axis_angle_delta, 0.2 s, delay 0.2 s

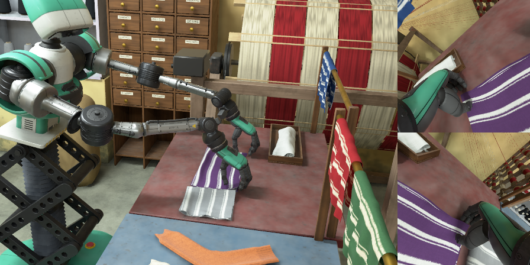R 732 -126 822, -3 0 -100, 100 -1 -3, 36, tips 15 22 124, 21 72 125, 4 72 126, -13 73 122, -28 75 109. L 743 123 824, -4 1 -100, -100 0 4, 36, tips 15 -22 124, 21 -73 125, 4 -73 125, -13 -73 122, -28 -76 110. Base. Camera 817 -1368 1513, -15 91 -39, 98 18 3

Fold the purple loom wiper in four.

right position: -0.4 0.3 1.8; rotation: 0.21 -0.37 0.90 1.6; gripper: 4.1; thumb: 0.0 -0.3 0.0; index: 0.0 0.3 0.0; middle: 0.0 0.3 0.0; ring: 0.0 0.3 0.0; little: 0.0 0.3 0.0
left position: -0.1 0.0 1.5; rotation: -0.15 -0.41 -0.90 1.1; gripper: 4.2; thumb: 0.0 0.3 0.0; index: 0.0 -0.3 0.0; middle: 0.0 -0.3 0.0; ring: 0.0 -0.3 0.0; little: 0.0 -0.2 0.0
base: 0.0 0.0 0.0
